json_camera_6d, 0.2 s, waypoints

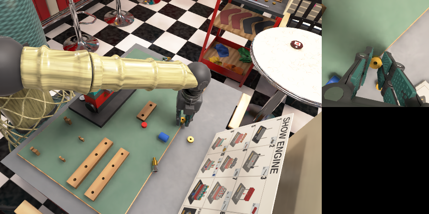R 86 44 832, -9 59 80, 99 12 3, 21. Base. Camera 724, 10 -59 -80
{"arm": {"position": [0.086, 0.044, 0.832], "rotation": [0.078, -0.796, 0.601, 0.993, 0.117, 0.026], "gripper": 0.021}, "base": [0.000, 0.000, 0.000]}

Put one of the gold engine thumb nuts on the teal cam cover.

{"arm": {"position": [0.033, -0.023, 0.800], "rotation": [-0.055, -0.805, 0.591, 0.994, 0.010, 0.106], "gripper": 0.000}, "base": [0.000, 0.000, 0.000]}
